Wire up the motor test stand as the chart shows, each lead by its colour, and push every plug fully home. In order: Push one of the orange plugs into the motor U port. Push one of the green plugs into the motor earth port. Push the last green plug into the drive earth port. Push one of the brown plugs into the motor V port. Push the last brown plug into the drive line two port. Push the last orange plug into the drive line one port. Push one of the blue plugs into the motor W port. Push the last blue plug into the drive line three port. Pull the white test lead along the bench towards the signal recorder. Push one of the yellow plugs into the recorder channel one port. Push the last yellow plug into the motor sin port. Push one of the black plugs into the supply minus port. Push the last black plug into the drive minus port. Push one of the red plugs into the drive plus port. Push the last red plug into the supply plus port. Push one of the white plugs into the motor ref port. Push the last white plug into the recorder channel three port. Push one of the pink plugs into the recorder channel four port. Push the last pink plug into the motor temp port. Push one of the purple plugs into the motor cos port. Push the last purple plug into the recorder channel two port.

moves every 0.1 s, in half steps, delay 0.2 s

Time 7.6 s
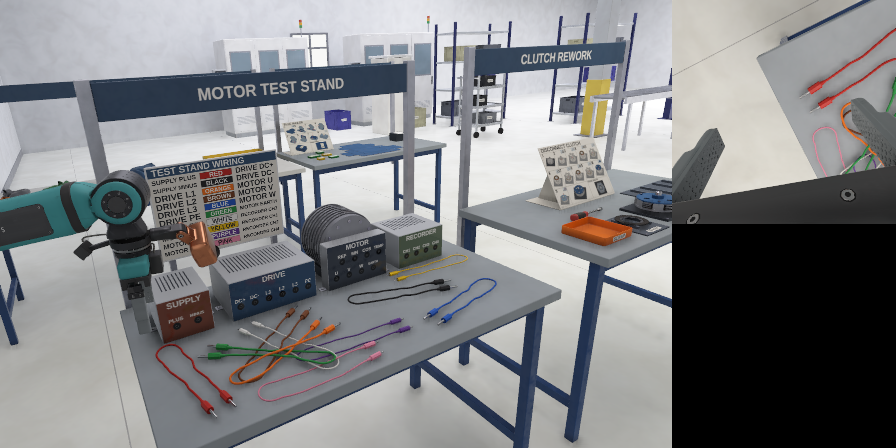C519 R404614439500600500466500594110

B523427545
B523428545
B523430544
B523431543
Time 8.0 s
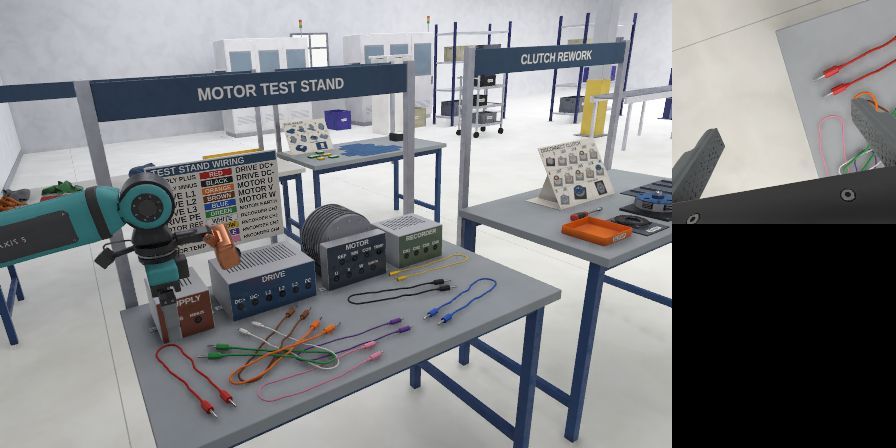C519 R418614432500600500454500589110

B522432543
B521433542
B520435541
B520437539
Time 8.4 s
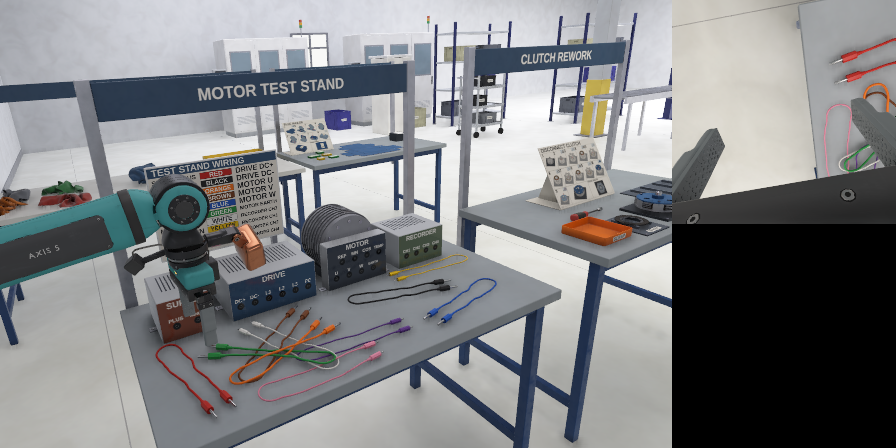C519 R431614428500600500444500583110

B520440538
B519442537
B517444535
B516446534
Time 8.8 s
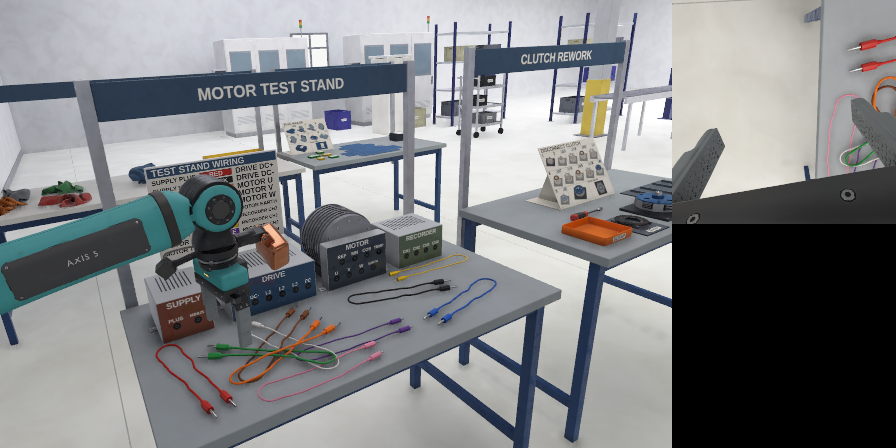C519 R447614424500600500433500575110

B516449532
B515452530
B514455528
B513458526
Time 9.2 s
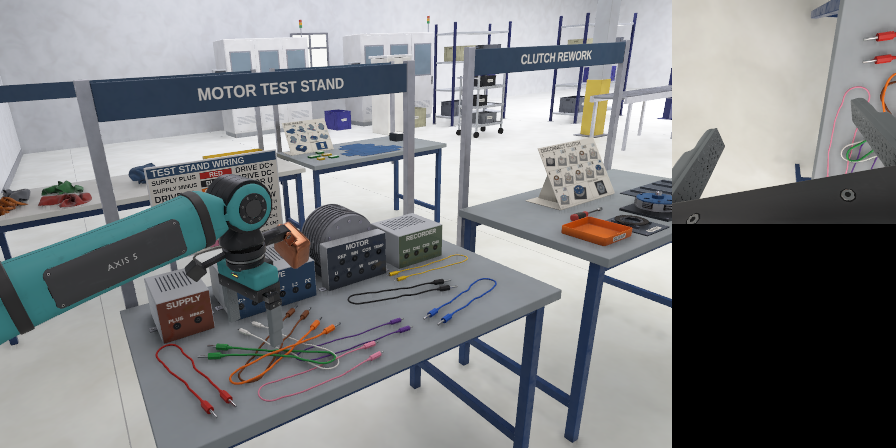C519 R458614423500600500426500568110

B512461524
B510464522
B509468520
B508471518
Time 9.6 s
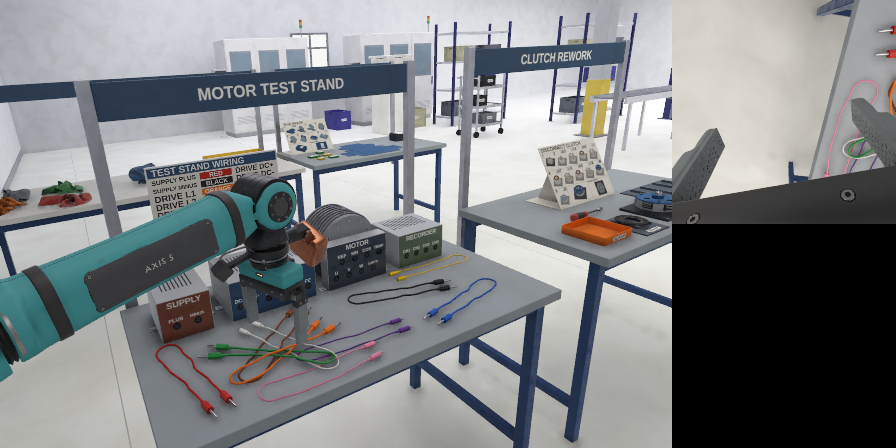C519 R467614423500600500421500562110

B508475516
B507479514
B505483511
B503486508
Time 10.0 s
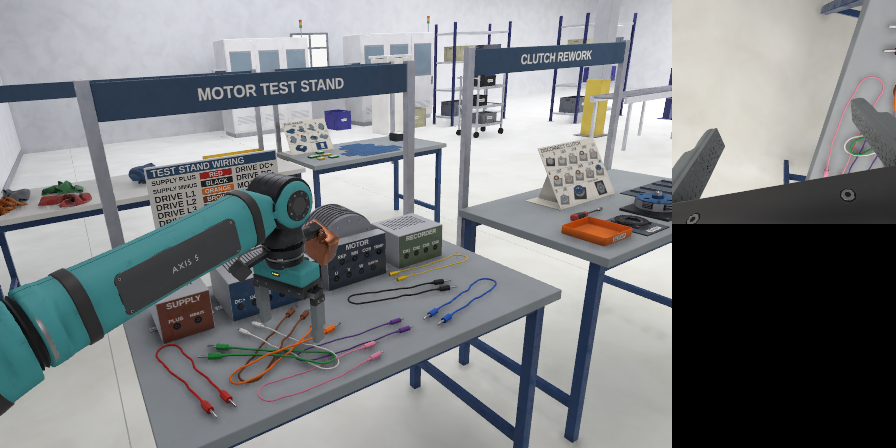C519 R473614423500600500418500557110

B503490506
B502494504
hold
hold
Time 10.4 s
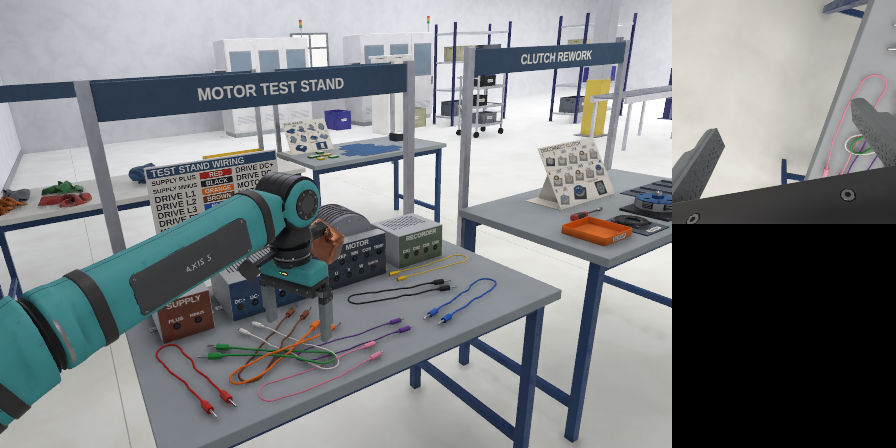C519 R476614423500600500417500556110

hold
hold
hold
B501499501
B503496503
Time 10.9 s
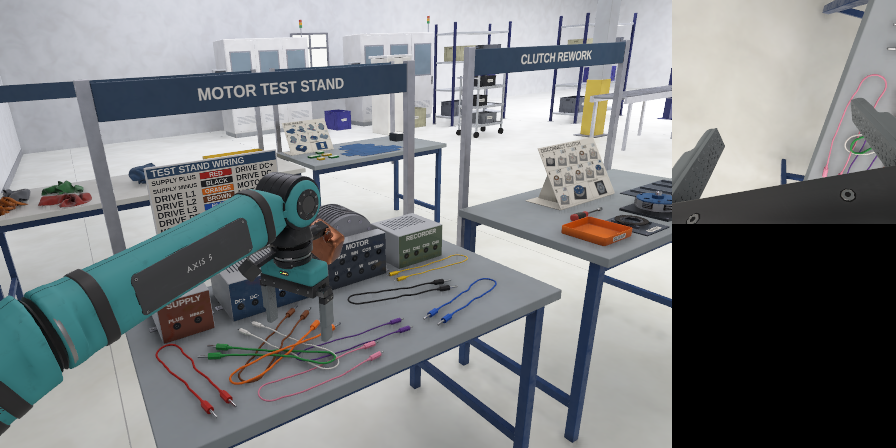C519 R476614424500600500417500555110

B505491507
B508487511
B511482514
B514478517
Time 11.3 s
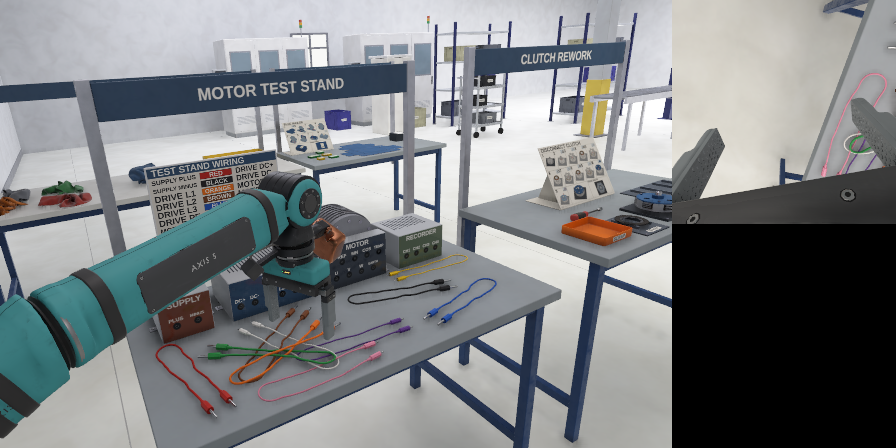C519 R477614425500600500416500554110

B517474521
B520471524
B522467527
B524463530
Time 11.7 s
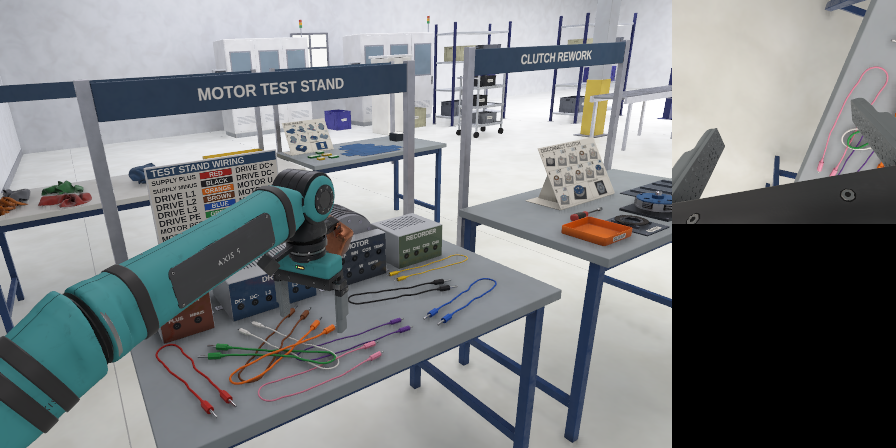C519 R483614430500600500413500549110

B527460533
B529457536
B531453539
B533450541
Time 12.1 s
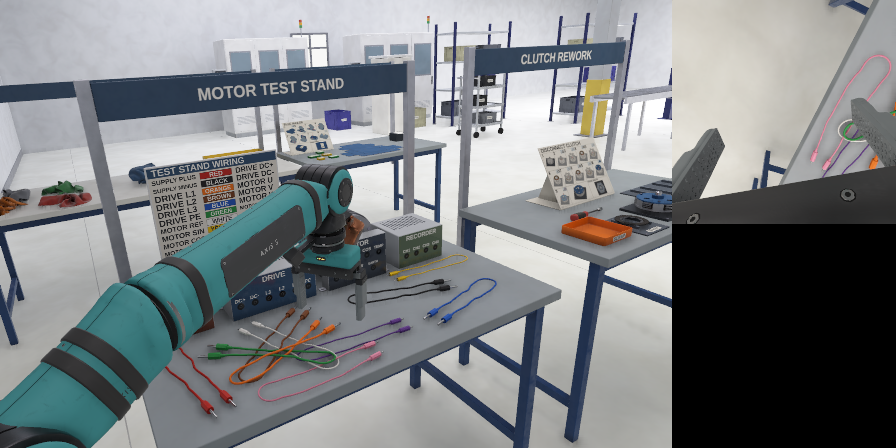C519 R491614438500600500409500541110

B535448543
B537446544
B538444546
B540443548
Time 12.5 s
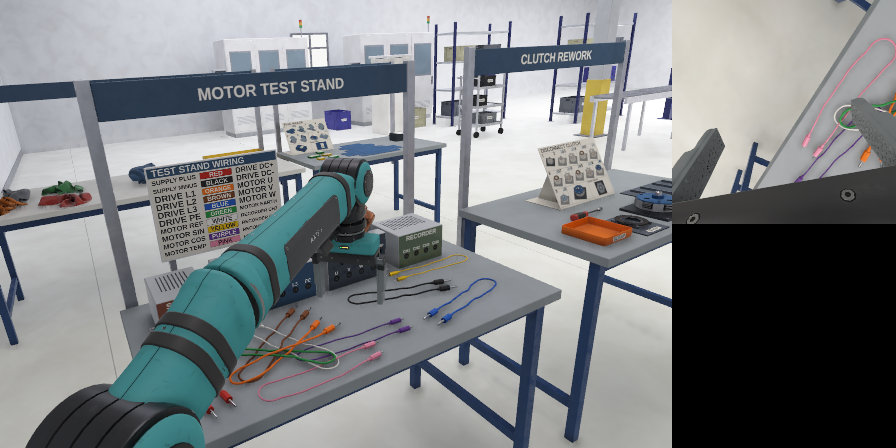C519 R501614451500600500404500529110

B541441549
B542440550
B542439551
B543438552
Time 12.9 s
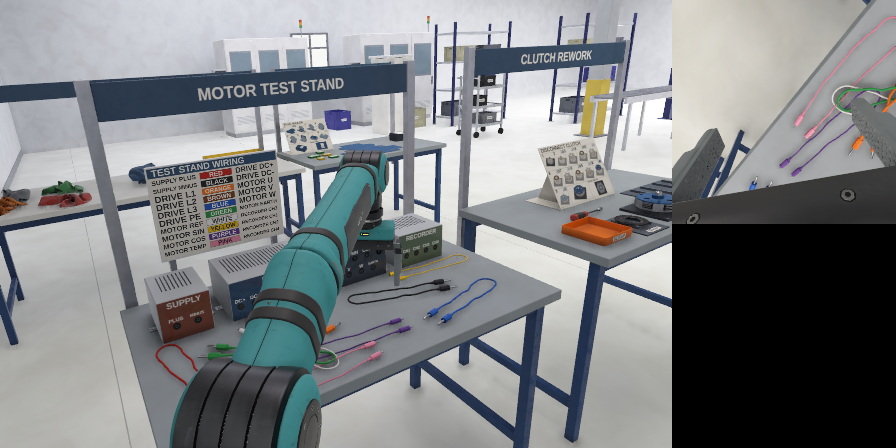C519 R510614467500600500401500515110

B543437552
B543438551
B543438551
B542439551
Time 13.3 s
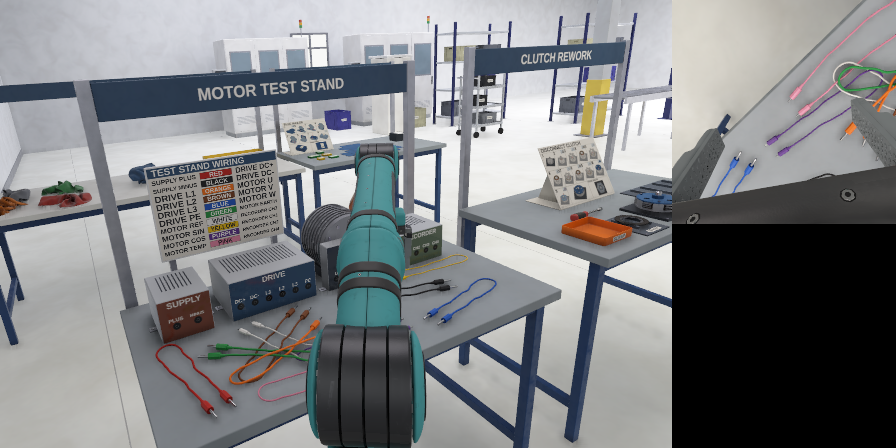C519 R517614485500600500400500500110

B541439551
B541441549
B540442548
B539444547
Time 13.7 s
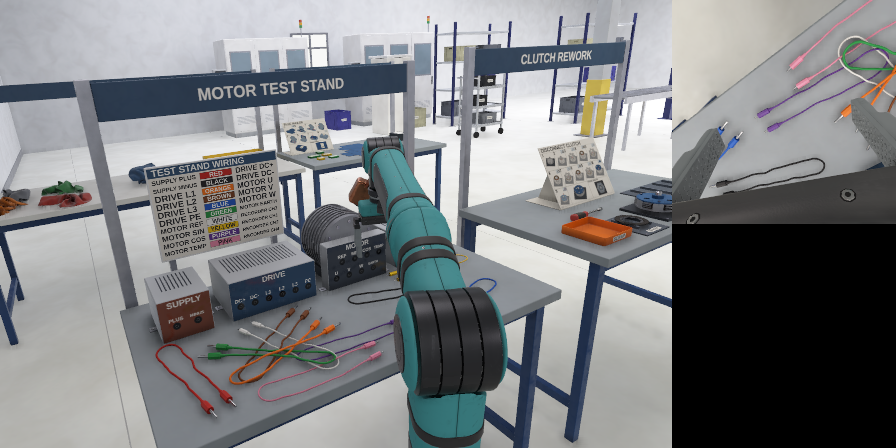C519 R521614502500600500401500487110

B537445545
B536448543
B534450541
B532453539
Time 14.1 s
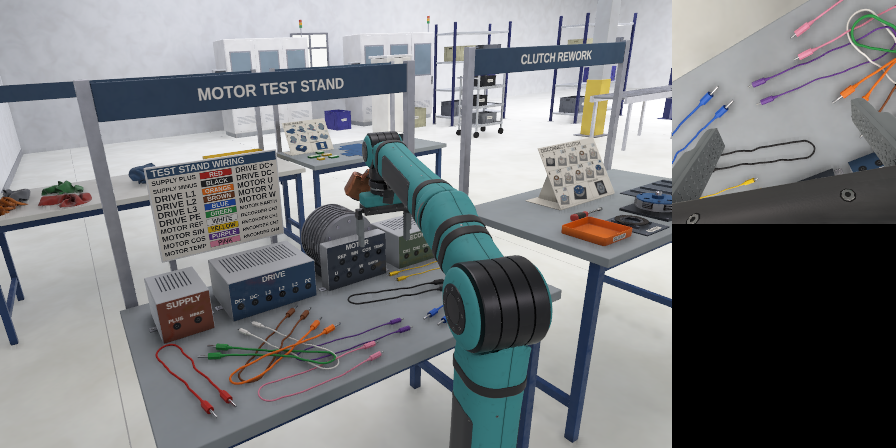C519 R523614522500600500404500471110

B529456537
B527459534
B525462531
B523466528
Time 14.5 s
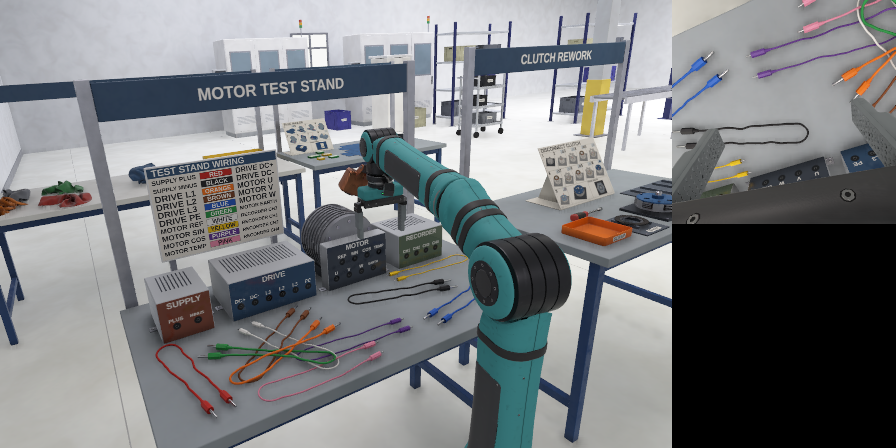C519 R522614536500600500408500460110

B520470525
B517474521
B514477518
B512481515
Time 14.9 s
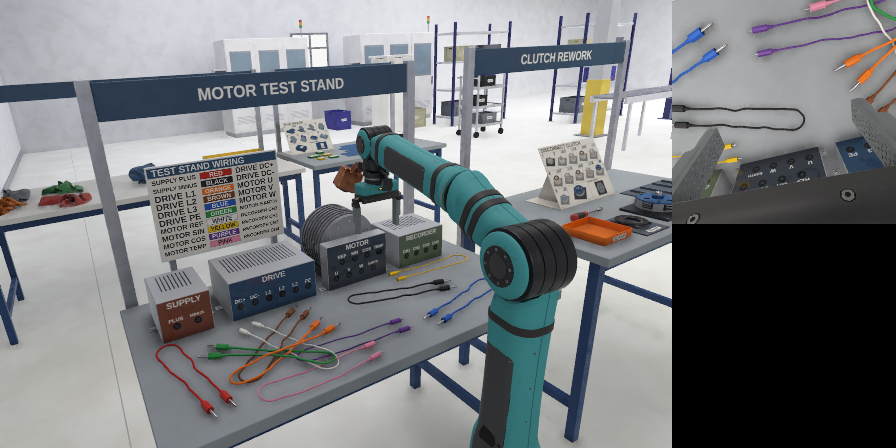C519 R520614547500600500412500453110

B509486512
B506491508
B503495504
hold
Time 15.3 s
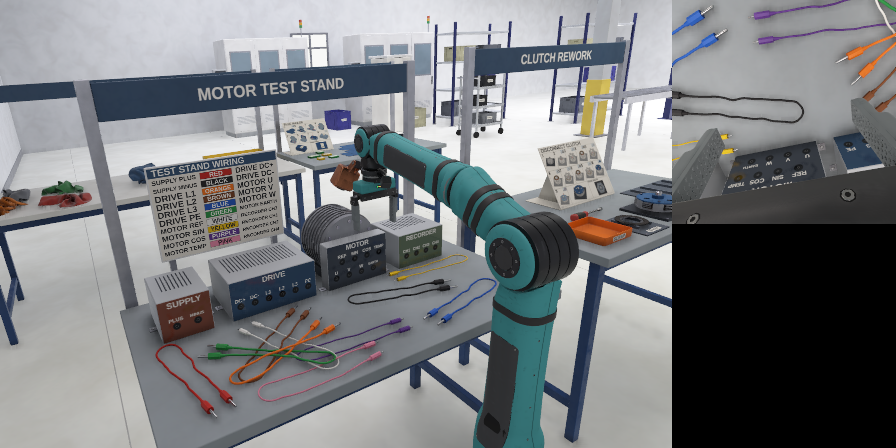C519 R519614551500600500414500450110

hold
hold
R488514495504508502460
R472532490508516503460
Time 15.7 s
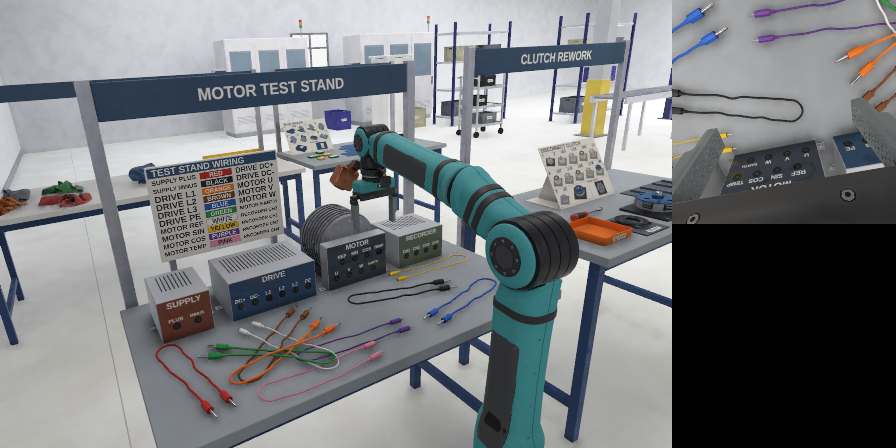C519 R519614552500600500414500449110

R446562481517530507460
R425586476522542510500
R408606472528550510500
R403614469531554510500
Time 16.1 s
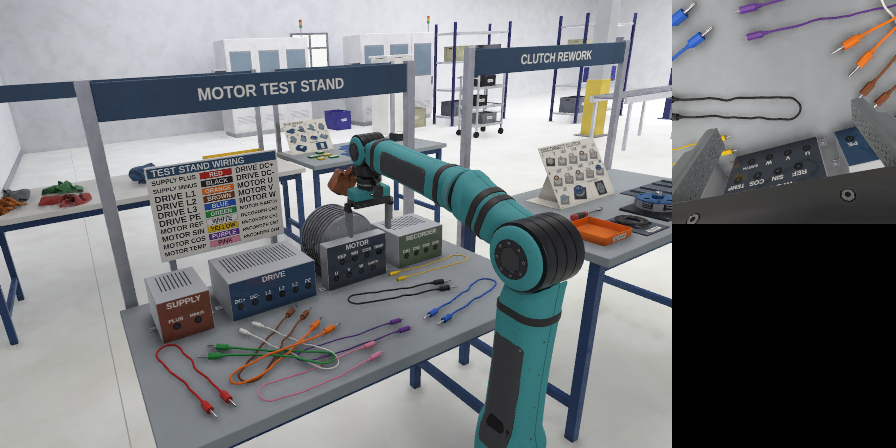C519 R515618551499600504410501456110

R399618467532556509460
R397620466534556508460
R397620466535556503462
R396620464534556499500
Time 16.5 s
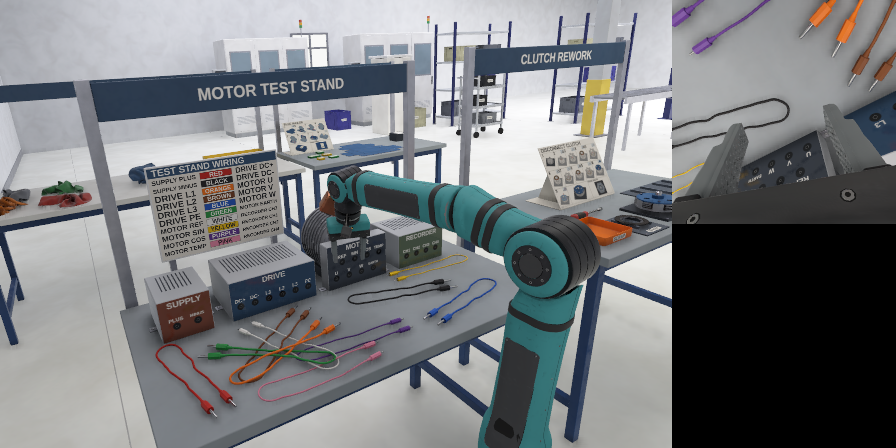C519 R498639546499597522401501489055

R397618466533556498500
R403612466531554496500
R420592470526544496500
R439570477519532497500
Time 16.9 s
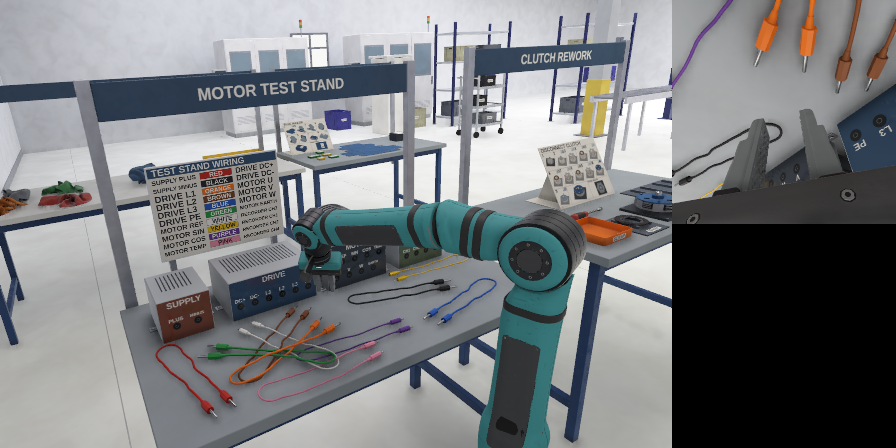C519 R483656542508592538401501517028

R464540487511520498500
hold
hold
hold
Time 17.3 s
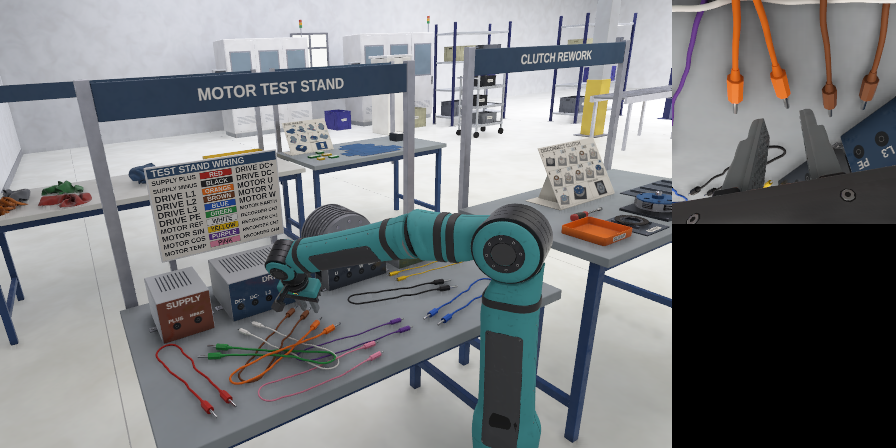C519 R471670538520586546408500539028

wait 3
R504496499
hold
R504494499
hold
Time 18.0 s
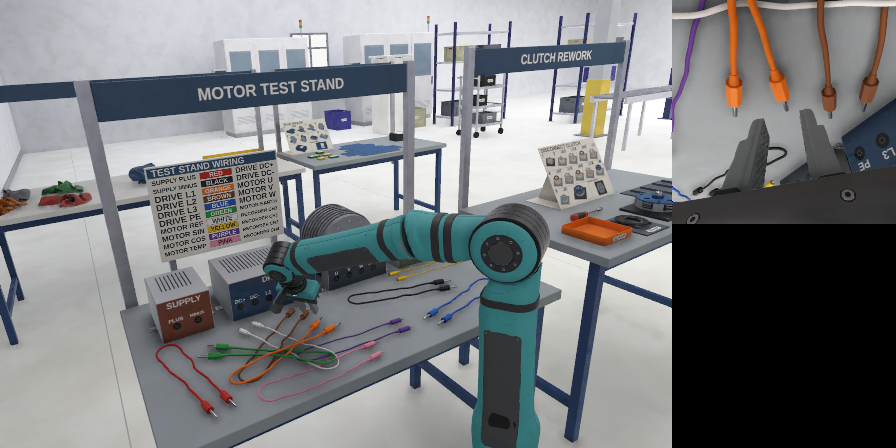C519 R471671538520586546408500539028

hold
hold
R504512502509500498500
R505526506516500494500
R508548512528500489500
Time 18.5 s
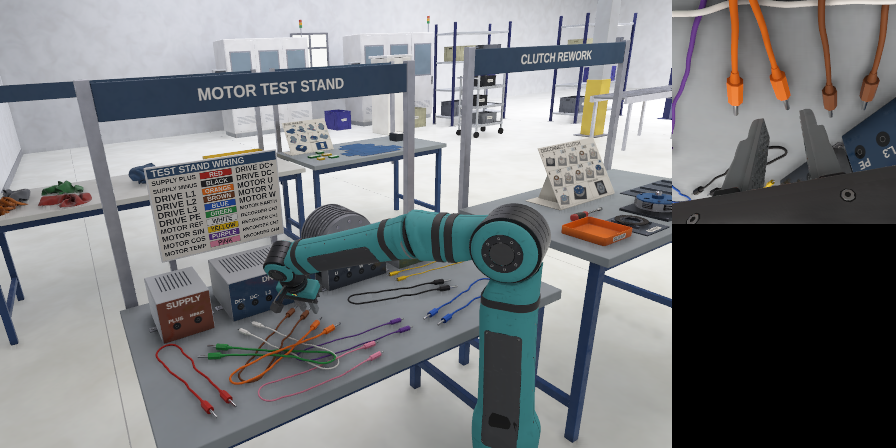C519 R471670538520586546408500539028

R510562518531500486500
R510564518525498489500
R510556518516498494500
R509538513
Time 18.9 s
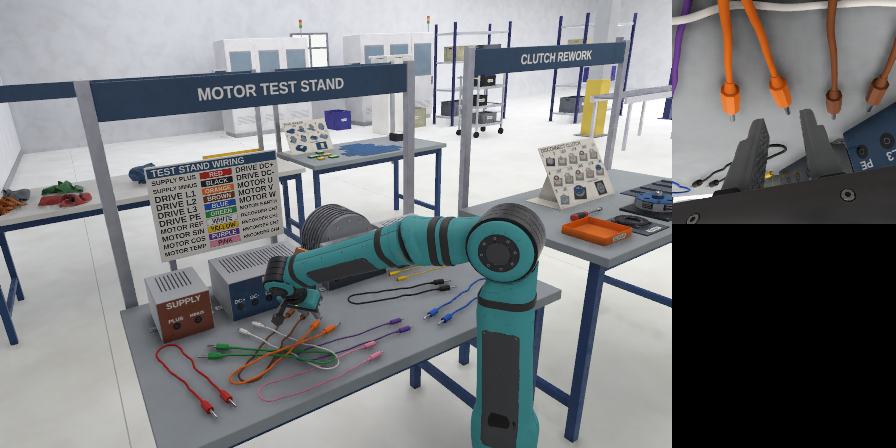C519 R472677539524579556408500540028

R508524509
hold
hold
hold
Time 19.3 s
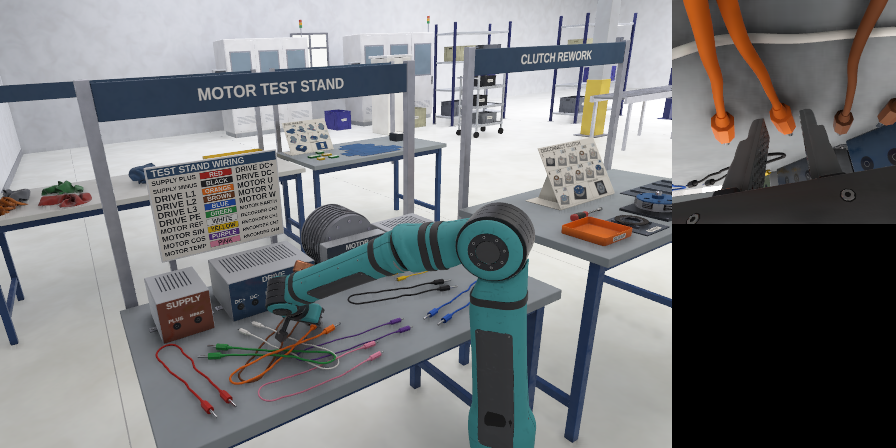C519 R473685542526574562408500539028

R501498499500500500472
hold
hold
hold
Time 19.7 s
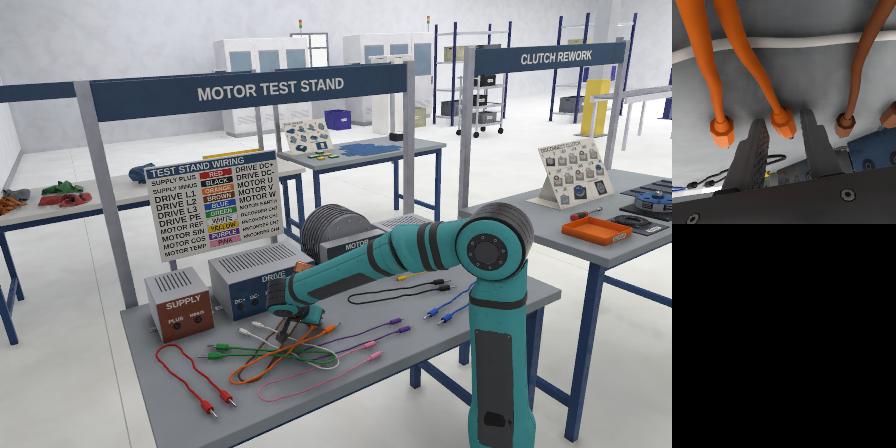C519 R473685542526574562408500539024

hold
hold
hold
R503486500
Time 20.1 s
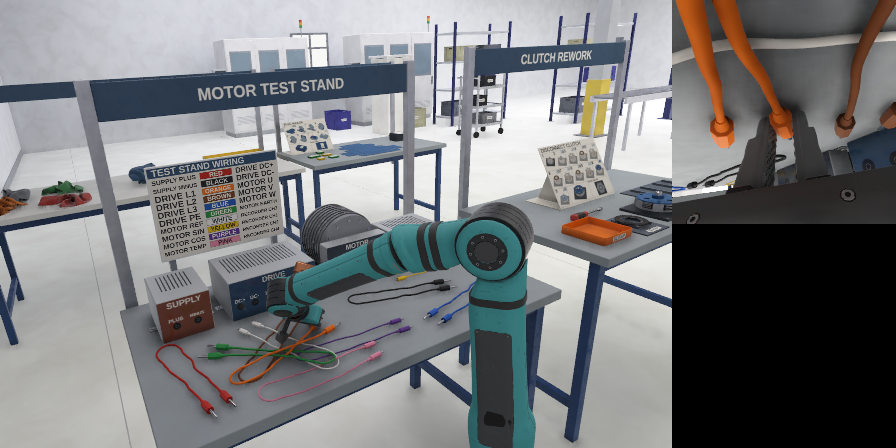C519 R473685542526574562408500539016

R501472501
R507446507500494500500
R512424516500484500500
R523408535499468501500
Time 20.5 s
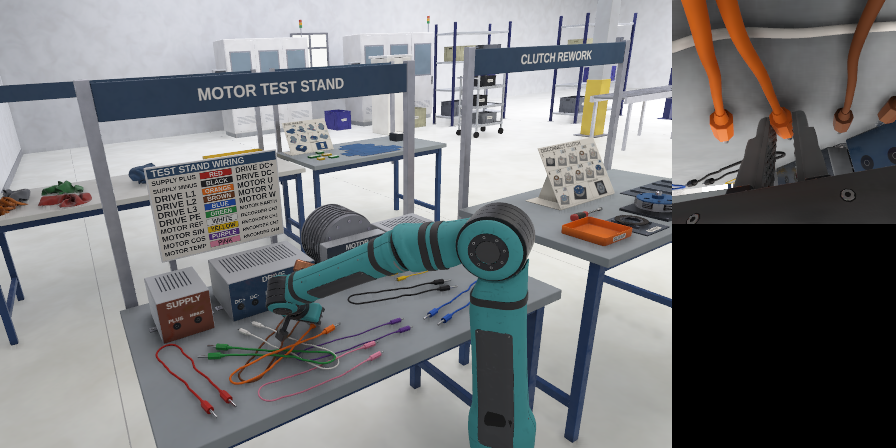C519 R473683542526574562408500539016

R537406553499454501500
R549424577500444503500
R561444593501436501500
R566468602501436501500
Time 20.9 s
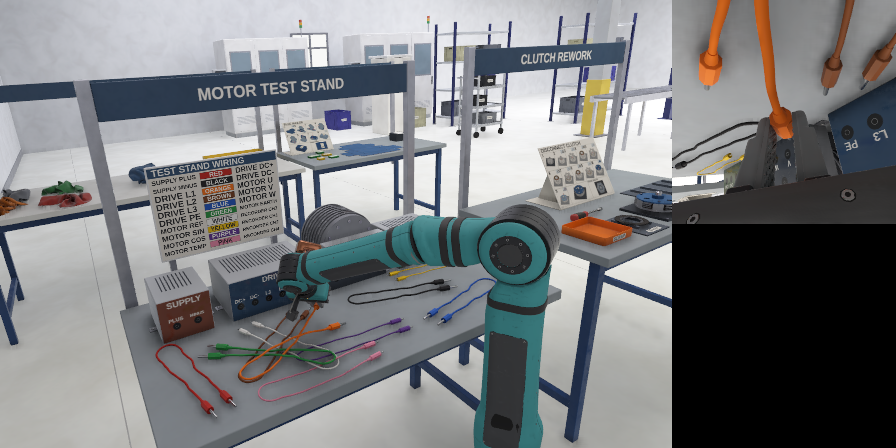C519 R476671547517575564403501525016

R569484605501436501500
R565498597501442501500
R560506588503448503500
R554512578503452503500
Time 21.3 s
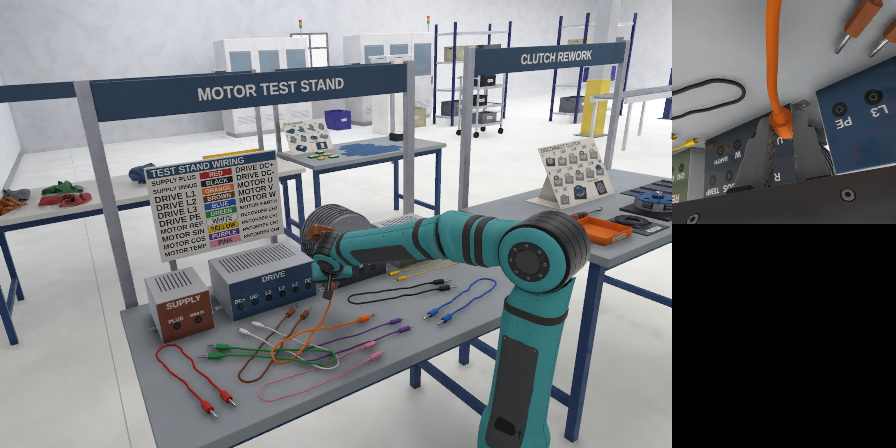C519 R486665563494576565401501490016

R547526576503456500500
R538542576503458500500
R521550572503468500500
R505552563501478501500
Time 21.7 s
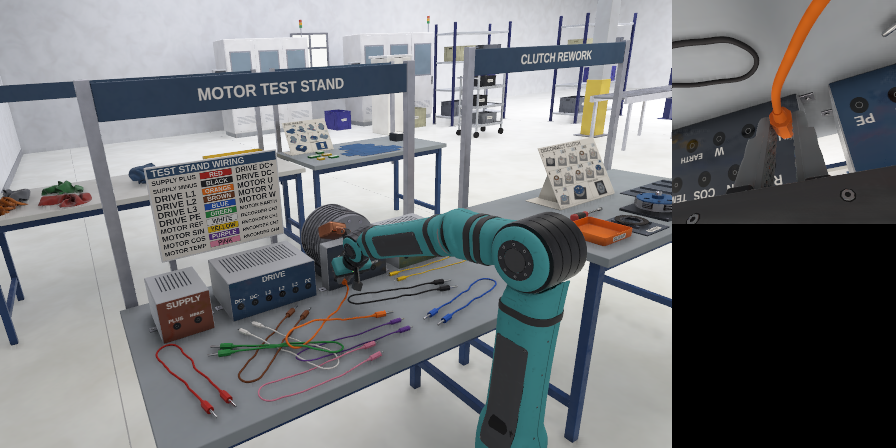C519 R495668578473576560409500459016

R493540546
R490528531
hold
R497504505
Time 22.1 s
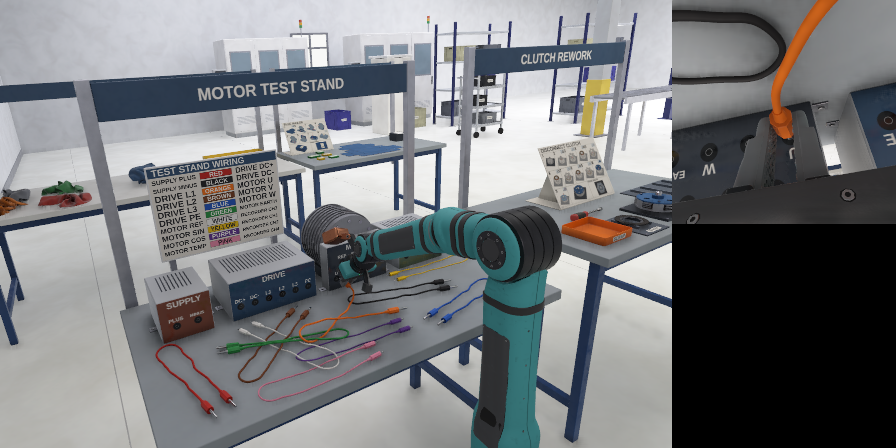C519 R496676588466575556414499448016

hold
hold
hold
hold
R499498499
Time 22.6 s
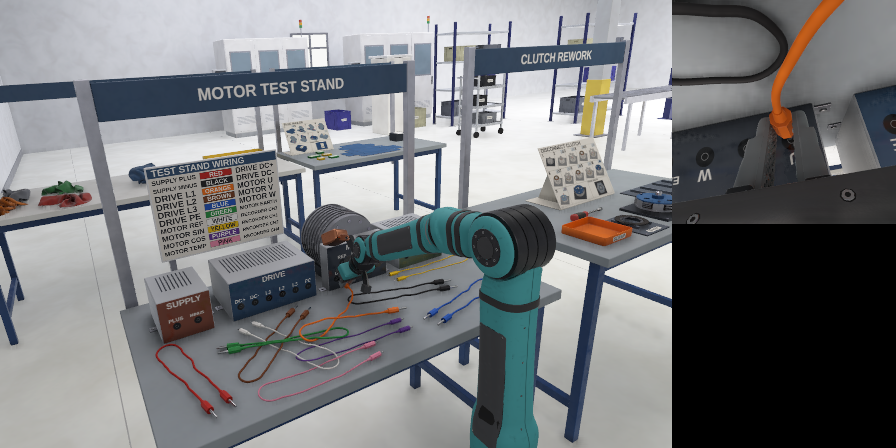C519 R495678589465575556414499448016

hold
hold
R500498497
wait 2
R500496500501500499505
R497496503
R495496507503498500500
R495498510
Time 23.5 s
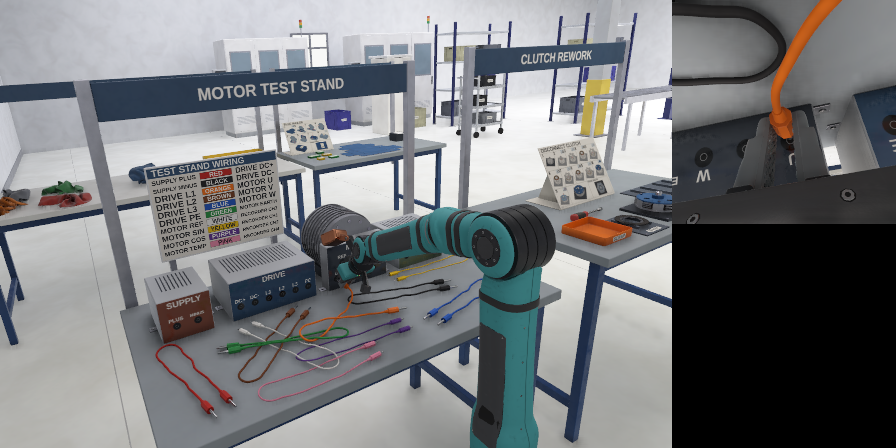C519 R495678589466575556414500448016

R494498511
R494498511
R494498511
R492498512
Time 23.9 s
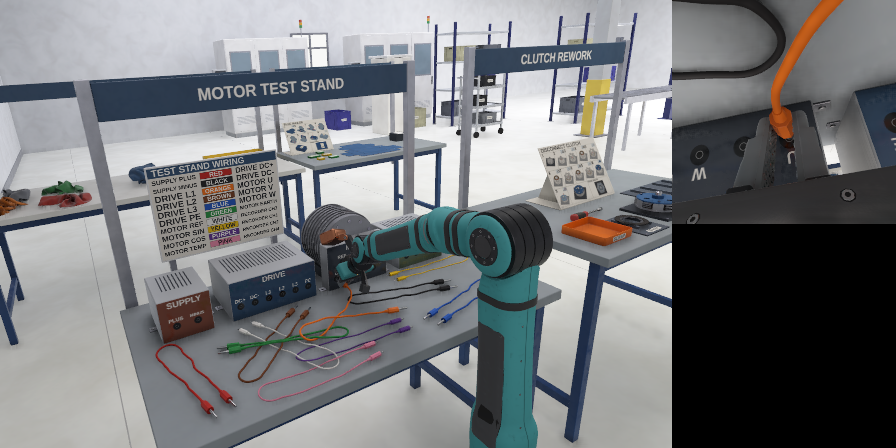C519 R494678591465575557415500448016

R492498512
R491496511
R491496511
R491496514
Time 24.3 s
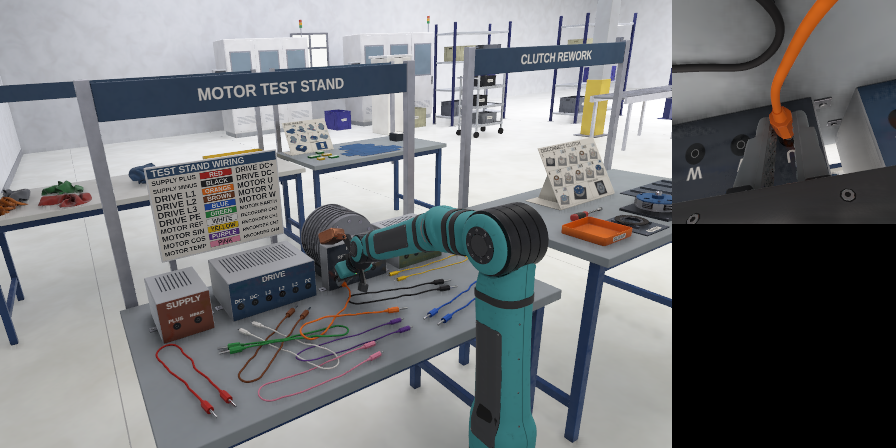C519 R493678593465575557415500448016

R491496514
R491496514
R489498515
R486498518
